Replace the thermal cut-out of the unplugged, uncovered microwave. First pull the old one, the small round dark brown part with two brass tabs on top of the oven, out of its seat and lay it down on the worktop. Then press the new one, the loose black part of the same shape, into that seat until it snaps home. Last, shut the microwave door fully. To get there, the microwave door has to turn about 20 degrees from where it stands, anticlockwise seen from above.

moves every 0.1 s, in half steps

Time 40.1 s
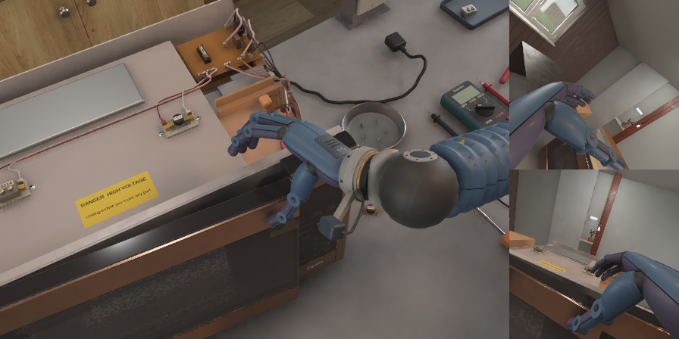C555 R490670364437577507459459581094t515486641i523595643m506595642r490595637e639681390 L468603263474491596597495526116t515527639i523389642m506389642r489389637e466711169

R492504520474502486500m500495500r500495500
R493508515470500484500i500496500m500495500r500495500e487492499 Le500504500
R494508512471500486500i500496500m500495500r500495500
R497506509475500488500i500496500m500495500r500495500
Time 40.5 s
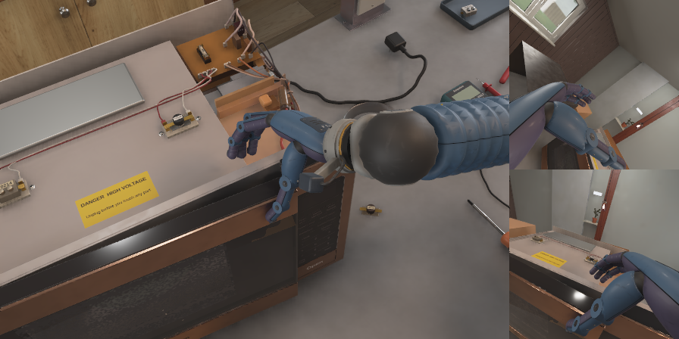C555 R489673367446583490456482588091t515483641i523590643m506589642r490588637e637680389 L468603263474491596597494526116t515527639i523389642m506389642r489389637e466711169

R497504507479500490500i500496500m500495500r500495500
R499504506482500491500i500496500m500495500r500495500
R499504506484500491500i500495500m500495500r500495500
R497502507488502494500i500495500m500495500r500495500
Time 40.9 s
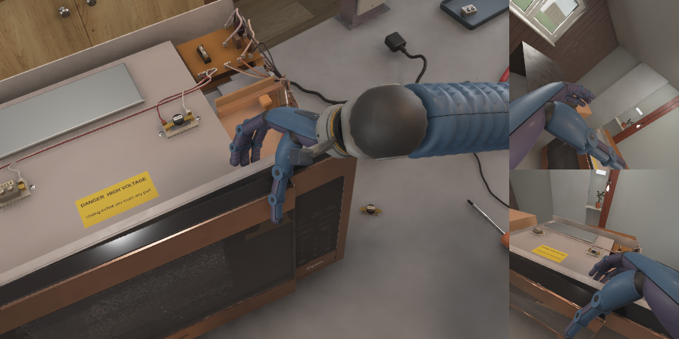C555 R489674367451585479455496589092t514476638i523584643m506582642r490582637e635680389 L468603263474491596597495526116t515527639i523389642m506389642r489389637e466711169

R496502505492502496500i500495500m500495500r500495500
R498500504i500495500m500495500r500495500
R499500503499500498500i500495500m500495500r500495500
Ri500494500m500495500r500495500
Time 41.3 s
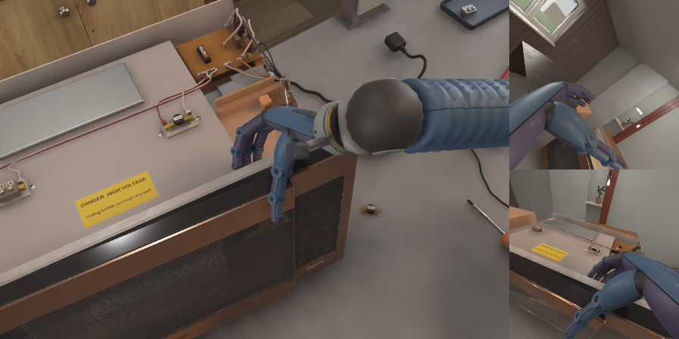C555 R489674368452585477455500589086t514475637i523578643m506576642r490575637e635680389 L468603263474491596597495526116t515527639i523389642m506389642r489389637e466711169

Ri500494500m500495500r500495500
Ri500494500m500495500r500495500
Ri500494500m500495500r500495500
Ri500494500m500495500r500495500
